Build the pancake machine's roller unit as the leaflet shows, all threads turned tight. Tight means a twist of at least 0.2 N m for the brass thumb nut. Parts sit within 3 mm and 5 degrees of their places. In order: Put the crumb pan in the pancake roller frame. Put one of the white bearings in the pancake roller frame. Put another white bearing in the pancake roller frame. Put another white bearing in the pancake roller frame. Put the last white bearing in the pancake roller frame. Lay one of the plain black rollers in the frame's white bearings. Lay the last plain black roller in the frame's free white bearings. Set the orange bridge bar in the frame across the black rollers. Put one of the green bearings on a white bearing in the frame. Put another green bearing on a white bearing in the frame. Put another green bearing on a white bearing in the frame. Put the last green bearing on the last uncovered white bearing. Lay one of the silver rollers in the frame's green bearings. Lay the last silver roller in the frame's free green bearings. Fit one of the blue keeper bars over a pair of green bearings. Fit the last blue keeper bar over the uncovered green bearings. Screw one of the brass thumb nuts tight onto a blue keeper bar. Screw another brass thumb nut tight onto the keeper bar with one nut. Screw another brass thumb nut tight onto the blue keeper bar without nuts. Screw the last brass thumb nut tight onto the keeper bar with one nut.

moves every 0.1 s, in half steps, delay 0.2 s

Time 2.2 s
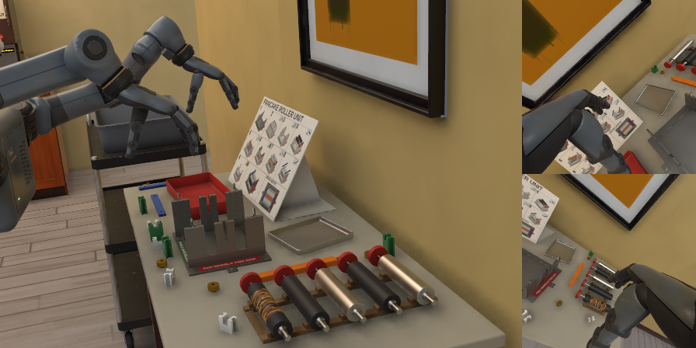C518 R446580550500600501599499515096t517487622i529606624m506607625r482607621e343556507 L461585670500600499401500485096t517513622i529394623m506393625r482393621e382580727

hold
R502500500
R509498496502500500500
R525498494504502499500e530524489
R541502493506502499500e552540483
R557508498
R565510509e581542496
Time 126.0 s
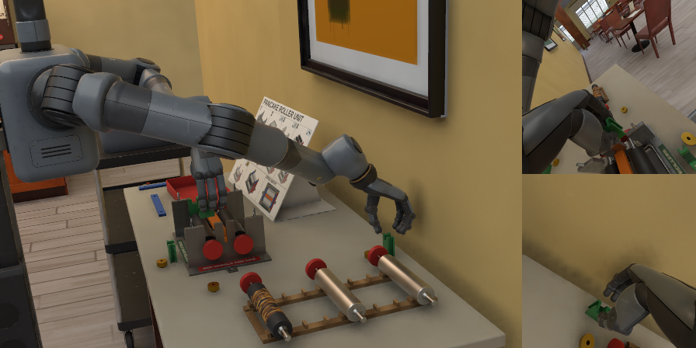C518 R562650604501600499598499517029t517524623i526570624m506570625r485571621e478571538 L458629604499600500473499596011t518465622i525438624m506437624r485428621e410568705

R502520500500502502500 L501518504491498494500
R500532500 L499522504489500494500
R500536500 L498524502491500495500
R500532500 L500524502
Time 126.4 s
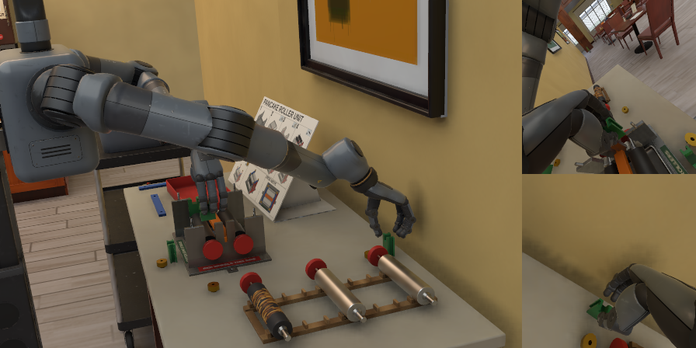C518 R563653604500600500599500517029t517524623i526570624m506570625r485571621e478573539 L458631604502600496473505596011t518465622i525438624m506437624r485426621e408570706

R502520498502500500500 L502522500
R500510498 L500528498
L498538498
L500540500
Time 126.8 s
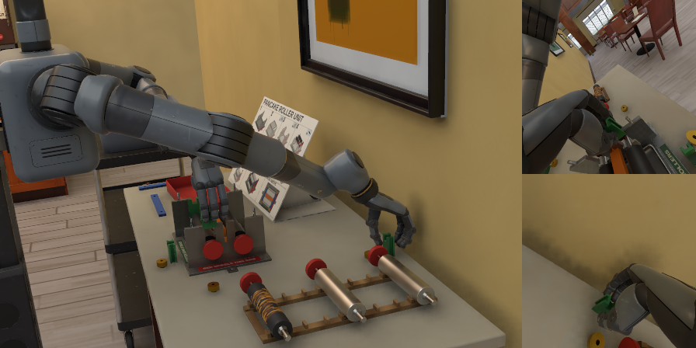C518 R563659604500600500599500517029t517524623i526570624m506570625r485571621e477577542 L458636605503600493473508596011t518465622i525438624m506437624r485426621e406574706

L500534500
R500500500 L500524500
L500514500
R500500500 L500506500
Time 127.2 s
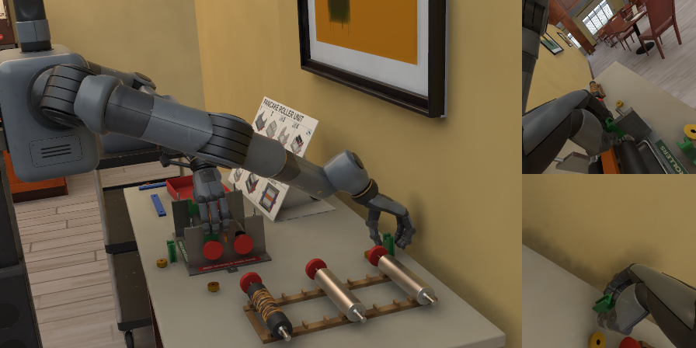C518 R563659604500600500599500517029t517524623i526570624m506570625r485571621e477577542 L458644605503600493473508596011t518465622i525438624m506437624r485426621e405578705

hold
hold
Rt500501500i500498500m500496499r500497500 L500500500498500500500t502485495i499510497m500506498r500494500
Rt500507500i499493500m500494499r501491500 Lt501495498i500504499m500502499r500498500
Rt500510500i499490500r500495500 Lt500501500i500499500m500499500r500501500
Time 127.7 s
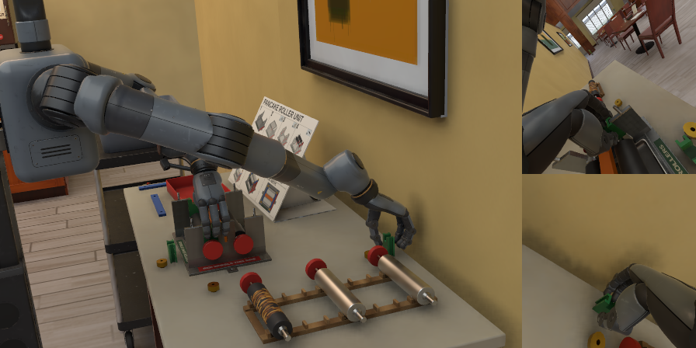C518 R563660604500600500599500517029t517524623i526570624m506570625r485571621e477577542 L458646605503600493473507596011t518465622i525438624m506437624r485426621e405579705

Rt500506500i500496500m500495500r500494500 Lt500501500i500499500r500502500
Ri500496500m500496500r500496500 Lt500501500i500498500m500498500r500499500
Rt500497500i500501500m500496500 Lt500502500i500498500m500497500r500497500
Rt500504499i500497499m500500499r500496500 Lt500506500i500495500m500495500r500495500
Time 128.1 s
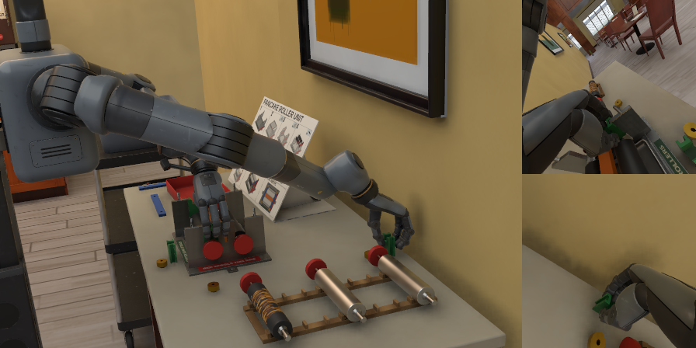C518 R563659604500600500599500517015t517531623i525562625m506564624r486564621e477577542 L458646605503600492473508596015t518467622i525436624m506436624r485425621e405579705

Rt502515495i499492497m500499499 Lt500507501r500498500
Rt503524491i499487495m500497498 Lm500497500r500501500
Rt503523491i499487495m500494498 Lt499503501r500503500
Rt503521492i499486495m500493497 Lt499502500i500499500r500504500
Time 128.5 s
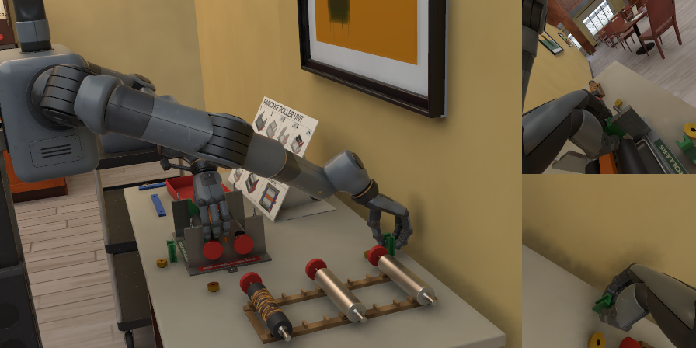C518 R563660604500600500599500517013t517532623i525561624m506563624r486559621e477577542 L458646605503600492473508596025t518473623i525432625m506431624r485421621e405579705

Lr500504500
L498498498t500501500r500504500
L498496498r500504500
L500494500r500504500
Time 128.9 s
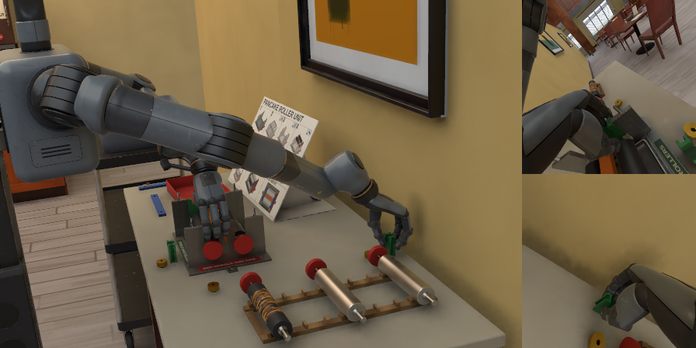C518 R563660604500600500599500517012t516534622i525561624m506563624r486558621e477577542 L458646605503600492473508596029t517476623i526430625m506430625r485425621e405579705

L500484500
R500496500 L500468502r500501500
R500486500 L501440508500498500500
R496472503500498500500 L504420522502494500500
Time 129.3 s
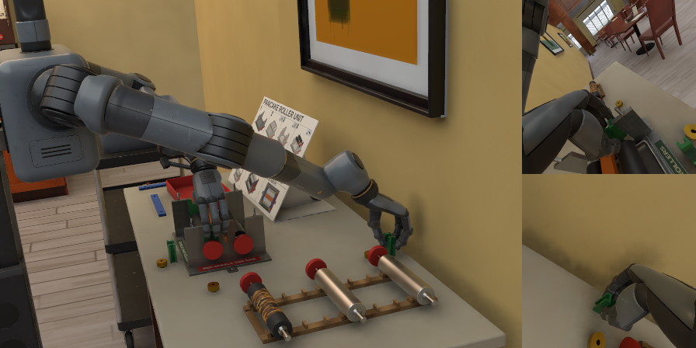C518 R563660604500600500599500517012t516534622i525561624m506563624r486558621e477577542 L458644604503600492473508596030t517476623i526430625m506430625r485430621e405579705

R479452510500490500500 L511434561502484500500e468442538
R459438521500480500500e508454456 L518458602502474502500
R431442537500468500500 L522478622500470502500
R407454549500456500500 L523488628500468502500
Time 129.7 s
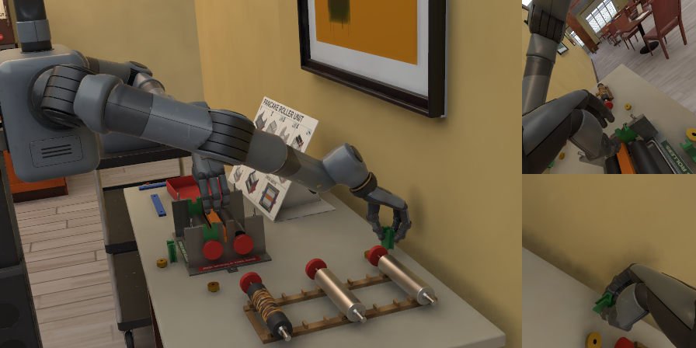C518 R561654605500600500598500520012t516534622i525561624m506563624r486558621e477573538 L459630611504600493467507594030t517477623i526430625m506430625r485430621e401569711

R398462555500452500500 L525490630503468504500
R398464553500452502500 L524490626503468504500
R398466553500450502500e501466482 L524490626502468502500
R398466553500450502500 L524490626502468502500
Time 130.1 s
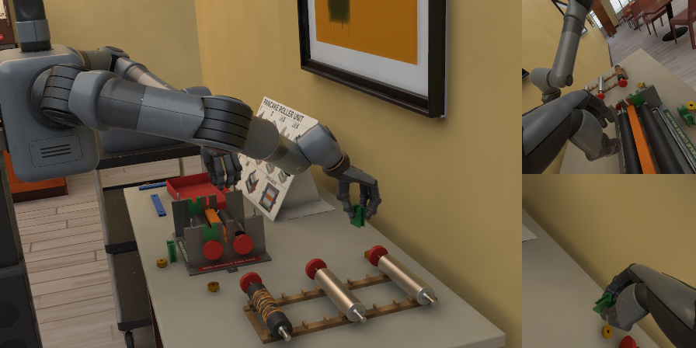C518 R543643615501600500588499548012t516534622i525561624m506563624r486558621e477565528 L464626639504600495445506584030t517477623i526430625m506430625r485430621e385559719

R398464555500450502500 L525490628503466504500
R396464555500450502500t505520493 L525490628503466504500
R398464555500452502500 L524490626503468504500
R398464555500452502500e507470519 L524490624502470502500
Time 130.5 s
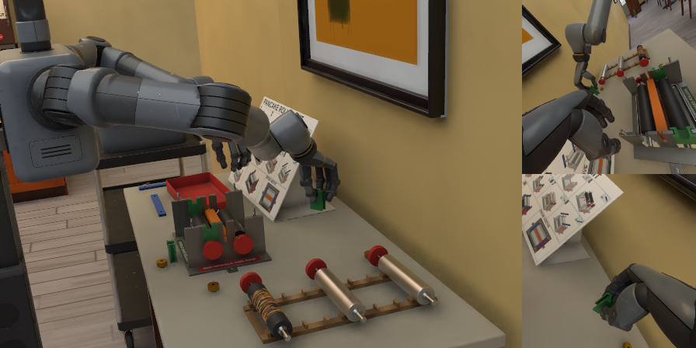C518 R520635626500600500564500577012t516534622i525561624m506563624r486558621e478559525 L470624667503600497426504567030t517477623i526430625m506430625r485430621e374552721

R398464555500450500500e509468527 L522490614502472502500
R400464552500450500500e510468533 L519492598502474502500
R398464555500450502500e509466541 L515494571502482502500
R400464554500452502500e509470549 L507496541500490502500e502498500
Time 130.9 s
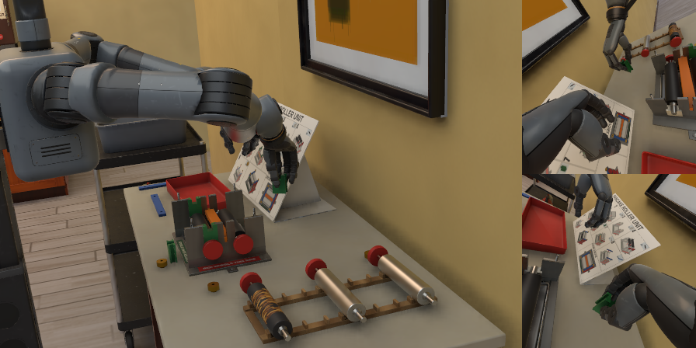C518 R498627638500600500532500595012t517534622i525561624m506563624r486558621e479553529 L475622694501600498413502548030t517477623i526430625m506430625r485430621e370548722

R398466553500452502500e507474554 L503496518e504496499
R401478550500454502500e505480562 L501500504502498500500
R420506541500462500500e504500556
R442536530500472500500
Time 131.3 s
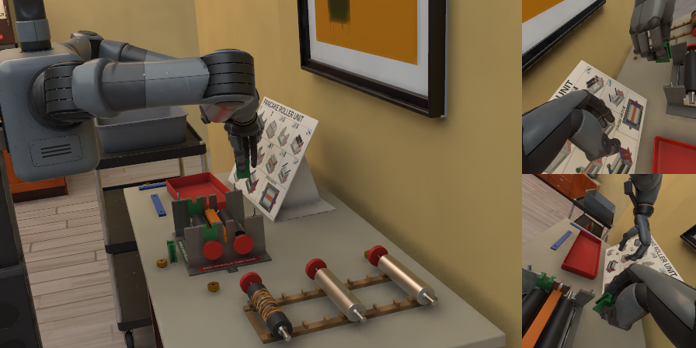C518 R475620650500600500495500600012t517534622i525561624m506563624r486558621e481547540 L477621705500600498408501540030t517477623i526430625m506430625r485430621e370548721

R468544516500484502500
R491534504
R498518498
hold
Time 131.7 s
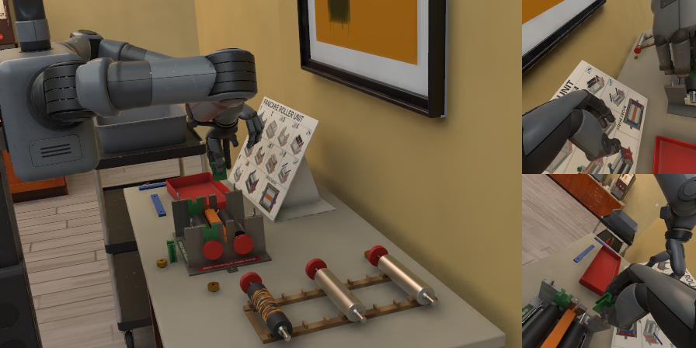C518 R462625657500600500472500596011t517534622i525561624m506563624r486558621e482549550 L477621705501600499408501539030t517477623i526430625m506430625r485430621e370548721

R500500500
L498500500
hold
hold
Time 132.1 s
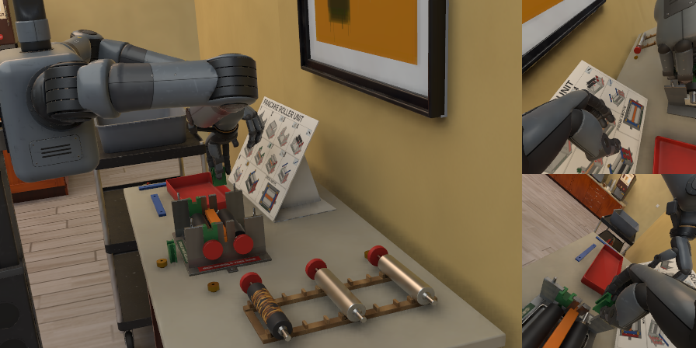C518 R461627657499600500472500596011t517534622i525561624m506563624r486558621e482551550 L477621705500600499408501540030t517477623i526430625m506430625r485430621e370548721

Ri499485494r500505499
hold
Rr499505500
Rr499507501
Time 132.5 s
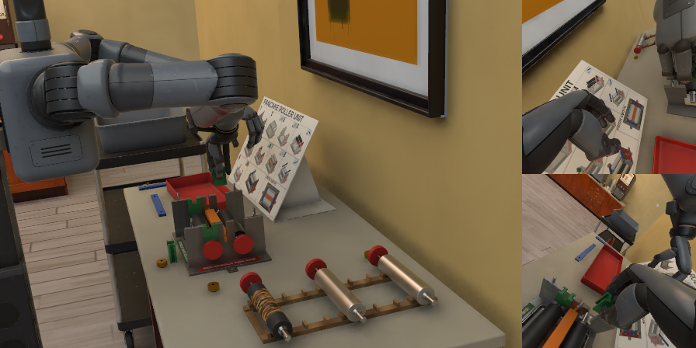C518 R461627657499600500472500596011t517534622i525561624m506563624r486559621e482551550 L477621705500600499408501540030t517477623i526430625m506430625r485430621e370548721

Rr499507501
Rr499507500
Rr499507500
hold
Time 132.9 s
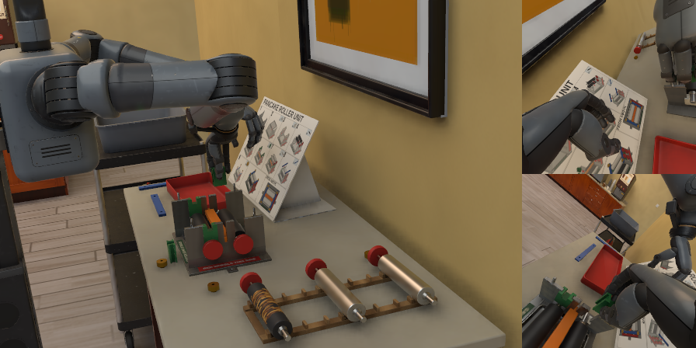C518 R461627657499600500473500596012t517534623i525561624m506563624r486567621e482551550 L477621705500600499408501540030t517477623i526430625m506430625r485430621e370548721

hold
R500508498502502500500
R500520498504506499500
R500526498506506501500
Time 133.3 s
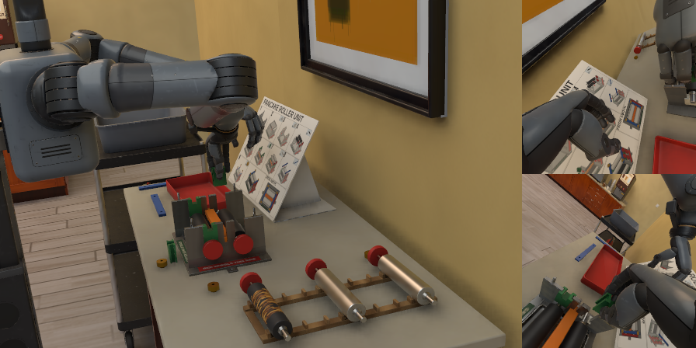C518 R461627657499600500473500596012t517534623i525561624m506563624r485574621e482551550 L477621705500600499408501540030t517477623i526430625m506430625r485430621e370548721

R498526498504506501500
R500524498
R498522498
R498530500
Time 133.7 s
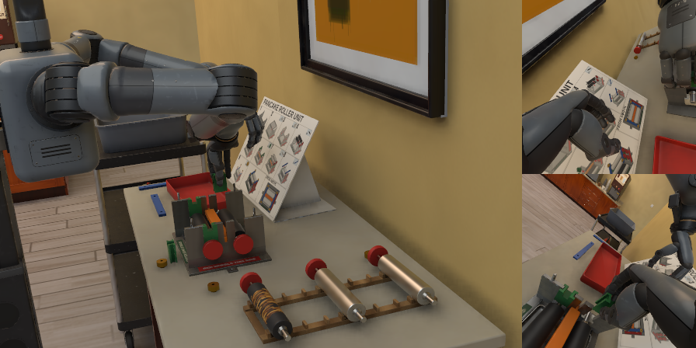C518 R461632657499600503477497597012t517534623i525561624m506563624r485574621e481556548 L477621705500600499408501540030t517477623i526430625m506430625r485430621e370548721

R498538500
R500538500502500500500
R500536498
R500526498
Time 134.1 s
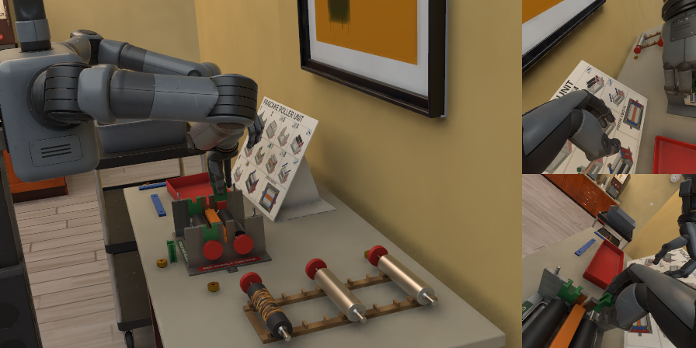C518 R461639657499600503477497597012t517534623i525561624m506563624r485574621e481561549 L477621705500600499408501540030t517477623i526430625m506430625r485430621e370548721

R500516500
hold
hold
hold
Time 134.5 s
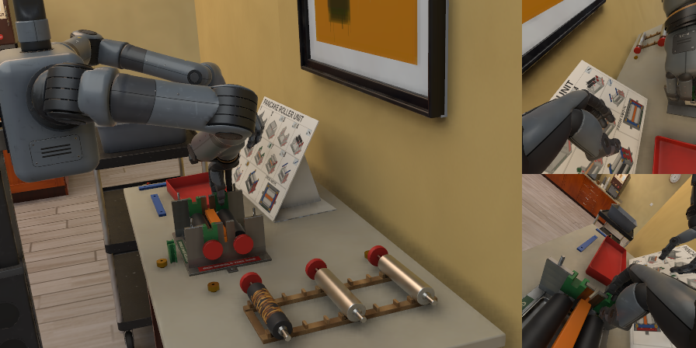C518 R461645657499600504477496597012t517534623i525561624m506563624r485574621e480565549 L477621705500600499408501540030t517477623i526430625m506430625r485430621e370548721

Rt502511497i499493498m500497499r500503500
R500498498t500499500i500499500m500499500r500501500
R500496500i500501500m500501500e503488504
R500494500t500499500i500501500m500502500r500501500e503488504
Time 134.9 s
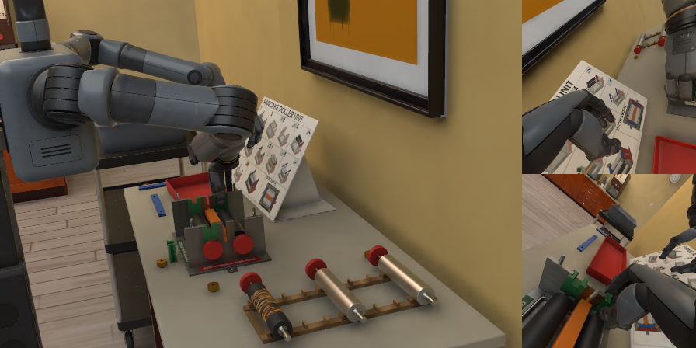C518 R461645657499600504477496597012t517533623i525561624m506563624r485575621e480565549 L477621705500600499408501540030t517477623i526430625m506430625r485430621e370548721

R500484500t500499500i500502500m500502500r500502500
R500470498t500498500i500503500m500503500r500503500
R500444498t500490500i501509500m500508500r499508500
R507426493500502500500t500485500i501514500m500514500r499512500 L500500498500502500500
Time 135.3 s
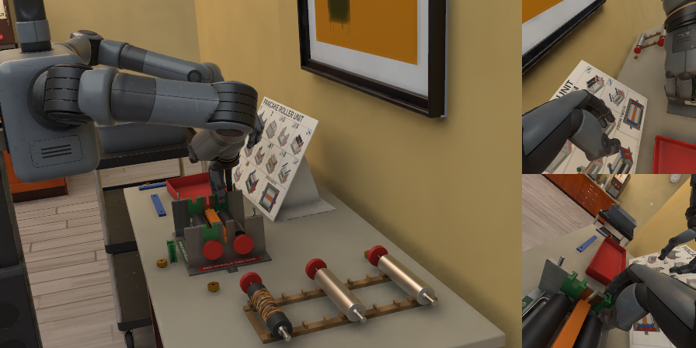C518 R461644657499600504477496597016t517531623i525563625m506565624r485577621e481563549 L477621705500600499408501540030t517477623i526430625m506430625r485430621e370548721

R529428470500512500500t500486500i501513500 L494502491500508500500
R557442445502524500500t500491500r500504500 L490504479500516500500
R574478426504532501500r500499500 L483506460500528500500
R581508419504534501500r500497500 L473508442500542500500
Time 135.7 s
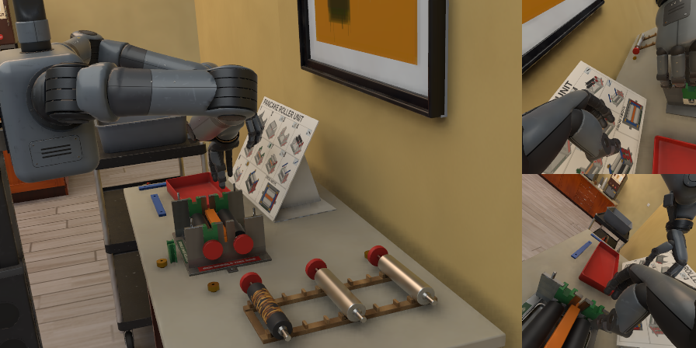C518 R464630654500600504481496598043t517518623i526577625m506578624r484588621e481554544 L477621704500600499409501542030t517477623i526430625m506430625r485430621e370548721

R585524416504536499500r500496500 L465512427500556500500
R585524418504536499500r500496500e472510422 L459516418500564500500
R583524418504536499500r500495500 L457518416500568500500
R583524418504536499500r500496500 L456518414500570500500
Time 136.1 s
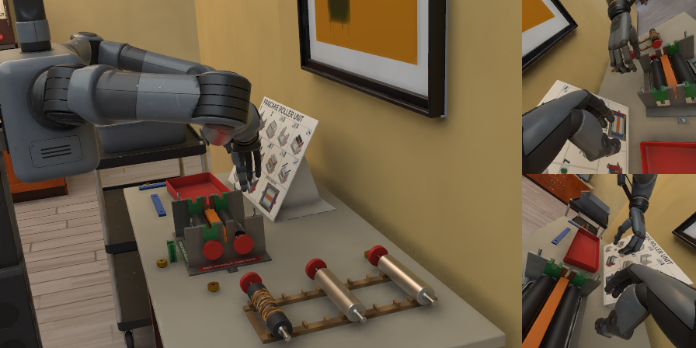C518 R482629637501600508507492599049t517514623i527580625m506580624r484586621e477555524 L471623692501600499426501568030t517477623i526430625m506430625r485430621e370549722

R585524416504536497500 L458516412500568500500
R585522418504536497500 L458516412500568500500e538520495
R583522418504536497500 L458516412500568500500
R583522418504536497500 L458516414500568502500
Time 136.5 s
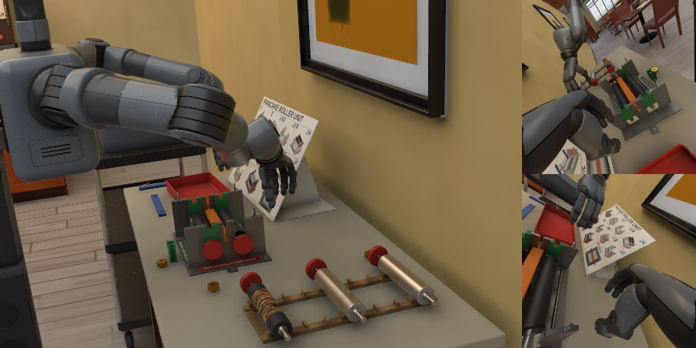C518 R500634619504599510534489593049t517514623i527580625m506580624r484581621e470558509 L461627673501600500470501595030t517477623i526430625m506430625r485430621e375554721

R583522420504536497500e477510474 L459516416500568502500
R583524418502536498500 L456518414500568500500
R583522418501536496500 L456516412500568500500
R581522419503536495500 L456516412500568500500
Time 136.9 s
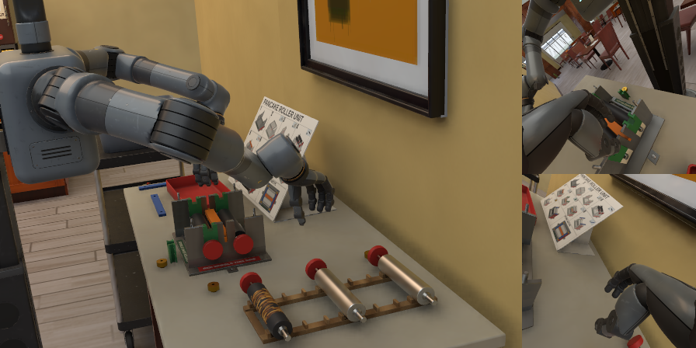C518 R519638601509599512558486580049t517514623i527580625m506580624r484581621e464561501 L452631654500600500522500597030t517477623i526430625m506430625r485430621e387560719

R583522418503536495500 L458516414500568500500
R583522418501536496500 L458518414500566500500e576526450
R583522420501536496500 L459524416500566500500e579522441
R582522423501534496500 L459534420500564500500
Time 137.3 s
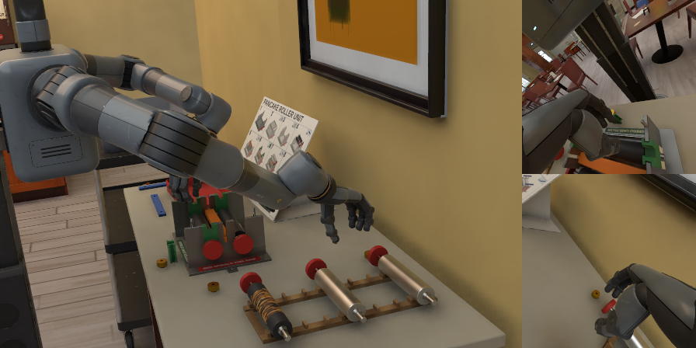C518 R538643582514598510577482561049t517514623i527580625m506580624r484581621e460566498 L442634635501600499569500573030t517477623i526430625m506430625r485430621e401567711

R573520430501530496500 L469550438500548500500
R561514443501526496500 L479560459500532500500
R542510462499520496500 L488552480500516500500
R525504479500512498500 L495534495
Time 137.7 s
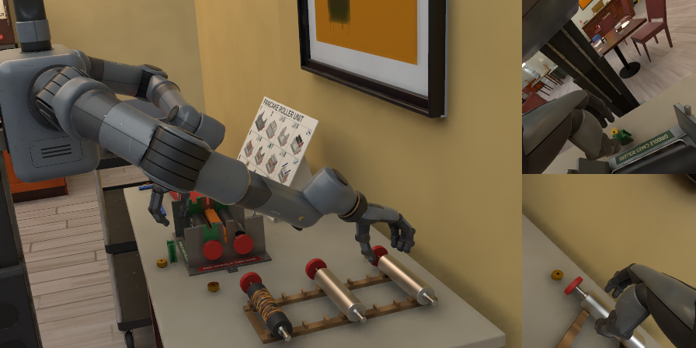C518 R556648565519598508590480539049t517514623i527580625m506580624r484581621e460572499 L434642618500600499594500535030t517477623i526430625m506430625r485430621e416574698

R510502490 L498516500
L500504502
L500500500
hold
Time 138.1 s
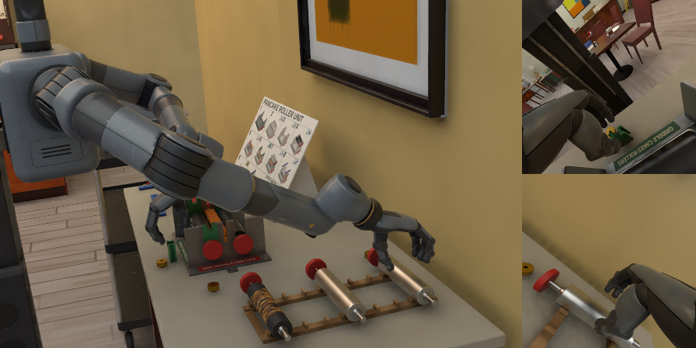C518 R562650559520598506593479530049t517514623i527580625m506580624r484581621e460575501 L433651615500600500596500528030t517477623i526430625m506430625r485430621e418578693

L500500500500502500500
hold
hold
hold
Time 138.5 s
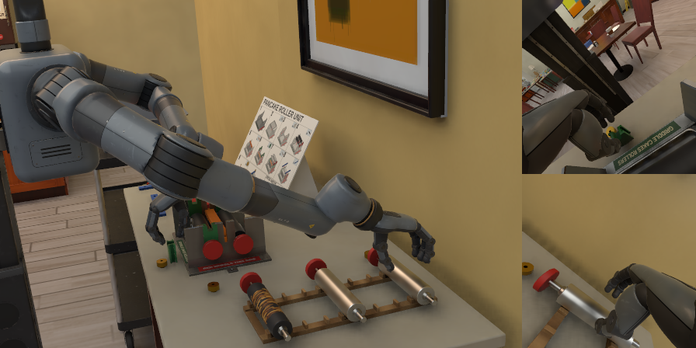C518 R562650559521598506593479530049t517514623i527580625m506580624r484581621e460575501 L433651615500600499596500528030t517477623i526430625m506430625r485430621e418578693

L498508500
L496518501
L496532501
L498540500500502500500
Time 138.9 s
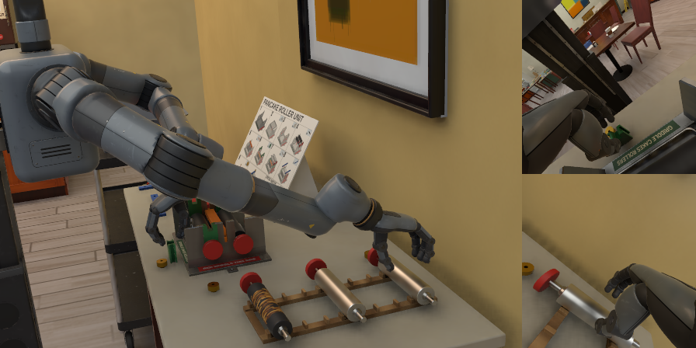C518 R562650559521598506593479530049t517514623i527580625m506580624r484581621e460575501 L433652615500600499596500527030t517477623i526430625m506430625r485430621e418579693

L498532500
L500522500
L500510500
hold
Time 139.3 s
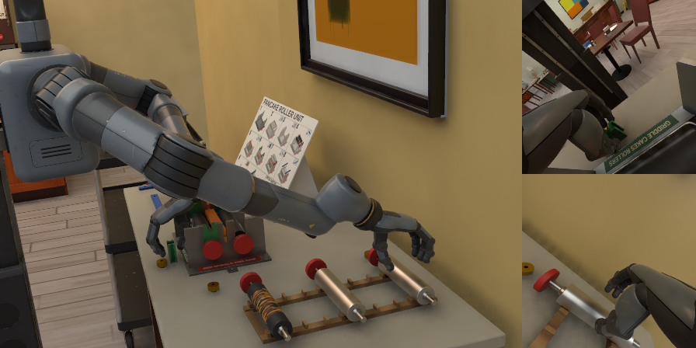C518 R562650559521598506593479530049t517514623i527580625m506580624r484581621e460575501 L432659615500600500596500527030t517477623i526430625m506430625r485430621e418582691

hold
L500500500t500495500i500505500m500505500r501506500
Lt500490500i499510500m500510500r501510500
Lt500494499i500503500m500502500r500505500
Lt501500500i500501500m500501500
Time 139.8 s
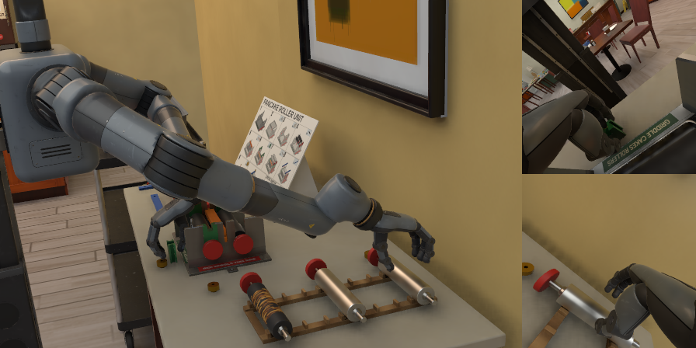C518 R562650559521598506593479530049t517514623i527580625m506580624r484581621e460575501 L432660615500600499596500527028t517475624i526431625m506431625r485431621e418583691

Lt500497500i500504500m500504500r500503500
Lt500498501m500505500
Lt500496500
Lt501493498i500504499m500501499r500505500
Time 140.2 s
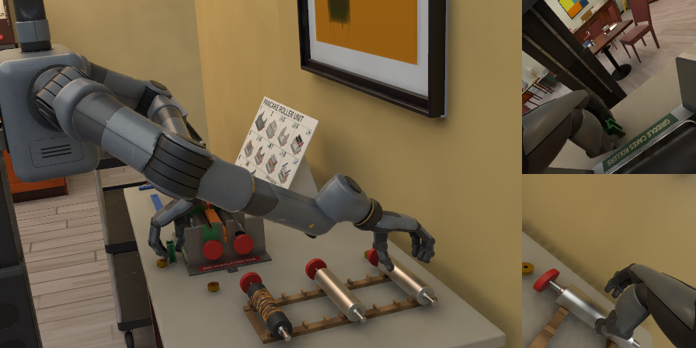C518 R562650559521598506593479530049t517514623i527580625m506580624r484581621e460575501 L432660615500600499596500527017t517470623i525437625m506437625r486437621e418583691

Lt502483494i499508497m500504498
Lt502480492i499511495m500505497
L500494500t502482494i499511496
L500480500t502481493i499513495m500507497
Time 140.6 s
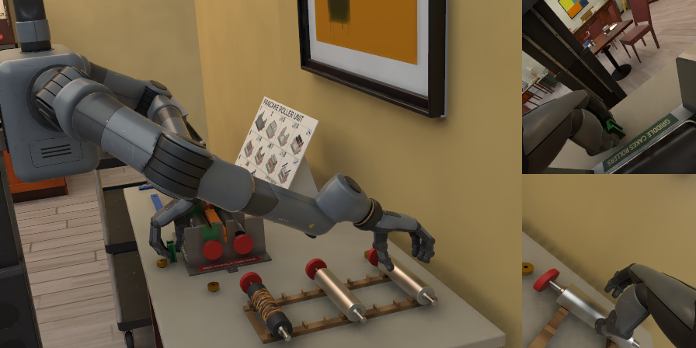C518 R562650559521598506593479530049t517514623i527580625m506580624r484581621e460575501 L432660615500600499596500527013t517468623i525439625m506438625r487443621e418583691

L500456500t503479492i499514495m500508497
L500430500t503477492i499515495m500509497r500501500e507464515
L502408500500498500500t504477491e507454519
L504390499500494502500m500510496e505450519
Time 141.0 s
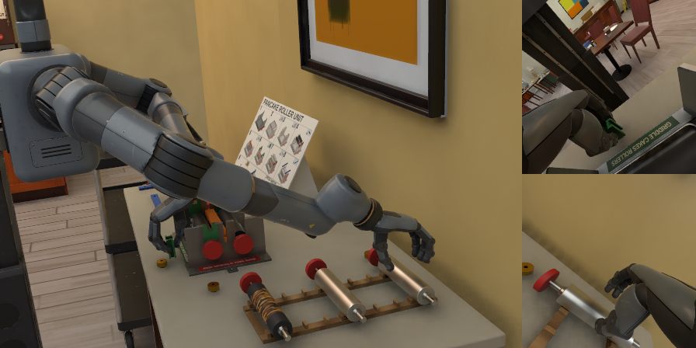C518 R562650559521598506593479530049t517514623i527580625m506580624r484581621e460575501 L432655615500600499596500527012t516466623i525439624m506438625r487444621e418581692

L518394499500478502500t504479492i499514495m500509496e500454520
L542414495500456500500t503481493i499513495
L557444492500440502500t503482494m500508497
L565474490500432502500t503483494i499512496
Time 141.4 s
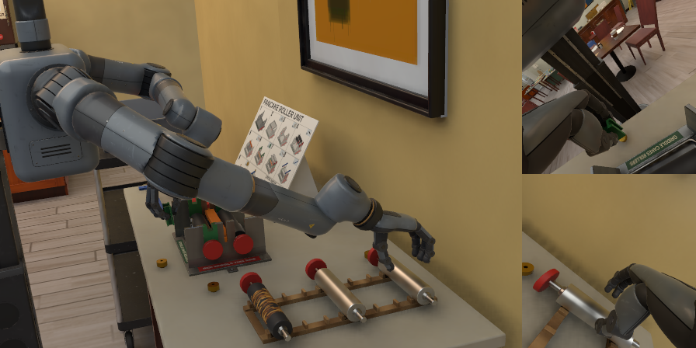C518 R562650559521598506593478530049t517514623i527580625m506580624r484581621e460575501 L434633615500600499594500534011t517466623i525439625m506438625r487445621e419570697

L567492490500430500500t503484494
L565498490500430500500i499511496m500507497e488498512
L565500490500430500500t502484495e490494512
L565500490500430498500e492494510
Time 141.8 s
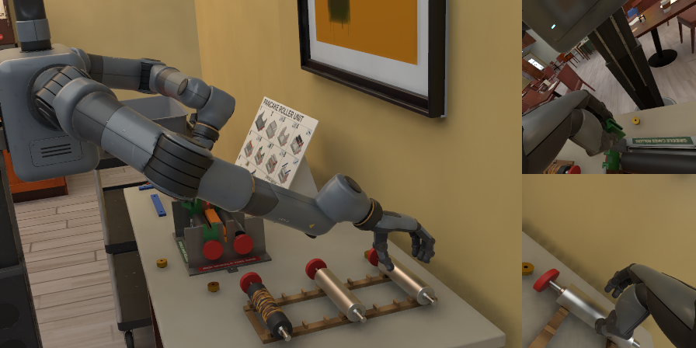C518 R562650559521598506593479530049t517514623i527580625m506580624r484581621e460575501 L448625613500600500567500574012t517467623i525439625m506438625r487445621e416568700

L565500490500432498500t503482494i499512496m500507497
L568498492500430498500
L561500491500434498500i499511496
L552504493500444498500
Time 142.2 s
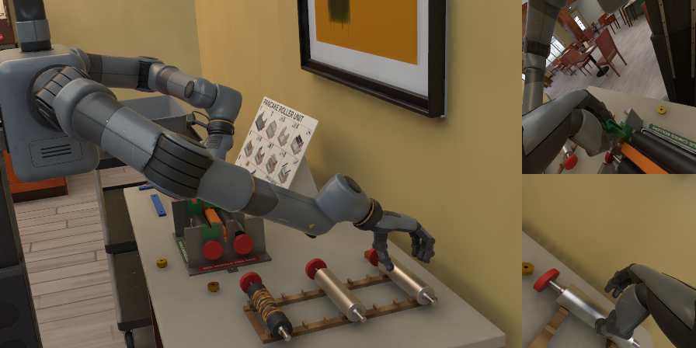C518 R562650559521598506593479530049t517514623i527580625m506580624r484581621e460575501 L462625611499600500520500598012t517467623i525440625m506439625r487445621e415567702

L537512493500458498500
L522522496500476498500
L508522499
L502510500500498498500
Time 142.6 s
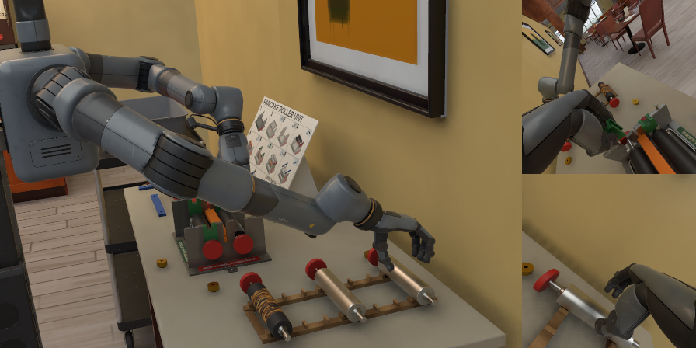C518 R562650559521598506593479530049t517514623i527580625m506580624r484581621e460575501 L474625609499600500478500597012t517467623i525440625m506439625r487445621e415567702

hold
L498500500
hold
Lr500495500
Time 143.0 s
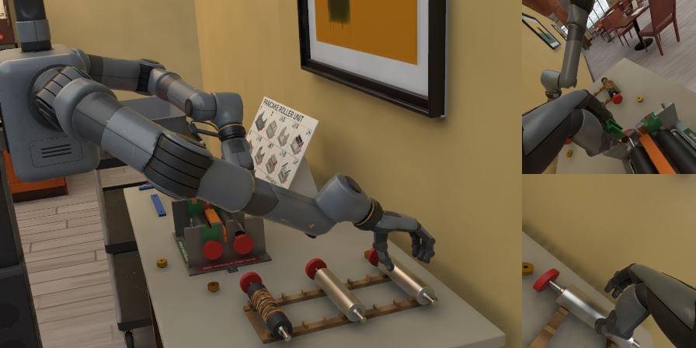C518 R562650559521598506593479530049t517514623i527580625m506580624r484581621e460575501 L475628609500600500473500596012t517467623i525440625m506439625r487445621e415569701

hold
Lr500495499
Lr500495499
Lr499494500
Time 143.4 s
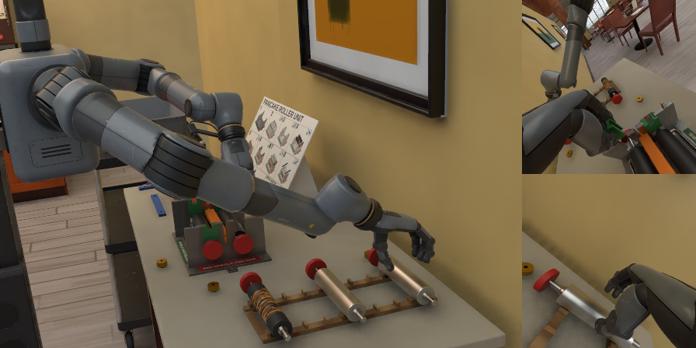C518 R562650559521598506593479530049t517514623i527580625m506580624r484581621e460575501 L475628609500600500473500596012t517467623i525440625m506439625r486441621e414569701

Lr499493501
Lr499492501
hold
hold
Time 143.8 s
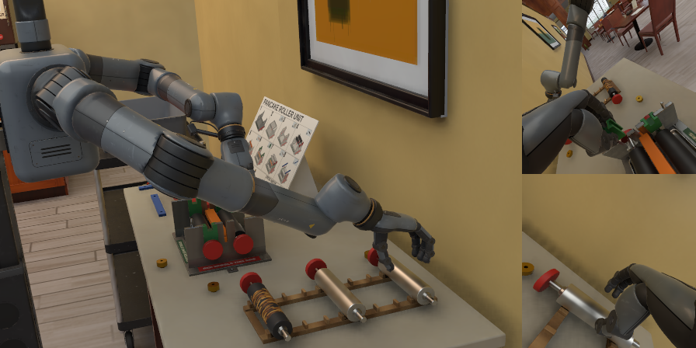C518 R562650559521598506593479530049t517514623i527580625m506580624r484581621e460575501 L475628609500600500473500596012t517467623i525440625m506439625r486435621e414569701

hold
R500508500500502500500 L500510500498498500500
R498518498 L500518500496496499500
R498530498 L500524500496496499500
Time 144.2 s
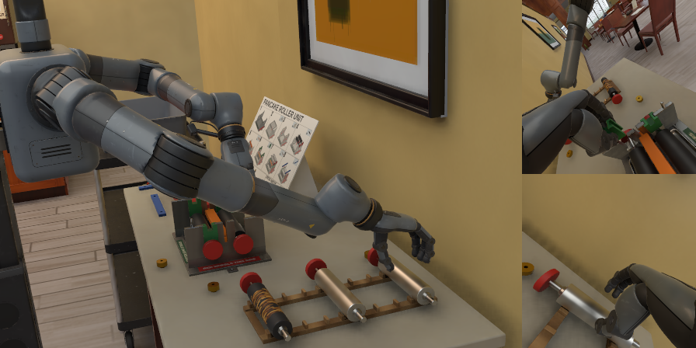C518 R562650559521598506593479530049t517514623i527580625m506580624r484581621e460575501 L475628609500600500473500596012t517467623i525439625m506439625r485429621e414569701

R500534498 L498524502496498499500
R500532500 L500524500
R500520500 L500524500e500506498
L500530500e501508496
